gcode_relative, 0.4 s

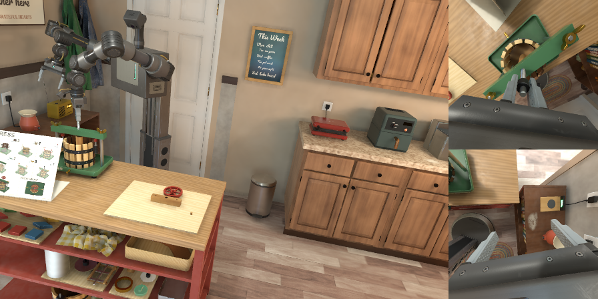R 448 -340 386, 33 -7 -94, 61 -75 27, 110. L 511 88 301, 0 0 -100, -34 -94 0, 23. Base. Camera 1377 1688 908, -75 -54 -38, -62 78 13

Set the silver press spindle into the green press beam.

T2 G91 G1 X0.6 Y0.0 Z-1.1 A-0.3 B0.2 C-44.5 S0.9
